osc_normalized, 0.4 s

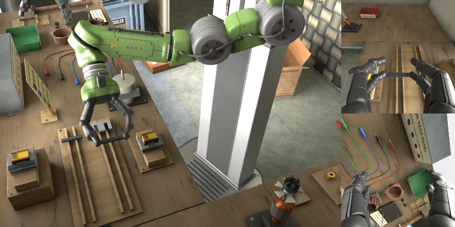R 390 -454 174, 19 -8 -98, 73 -65 20, 126, tips 18 -74 147, 18 74 147, -18 74 147, -18 -74 147. L 502 102 104, 28 72 -64, 93 -36 1, 52, tips 18 34 146, 18 -34 146, -18 -35 147, -18 35 147. Base. Camera 756 615 695, -48 -56 -68, -76 65 0

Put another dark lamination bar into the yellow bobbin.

[0.000, 0.000, 0.000, 0.000, 0.000, 0.000, -1.00, 0.000, 0.000, 0.000, 0.000, 0.000, 0.000, 0.000, 0.000, 0.000, 0.000, 0.000, 0.000, -0.490, -0.038, -0.017, 0.000, 0.000, 0.000, 0.17, 0.000, 0.000, 0.000, 0.000, 0.000, 0.000, 0.000, 0.007, -0.002, 0.000, 0.000, 0.000, 0.000, 0.000, 0.000]
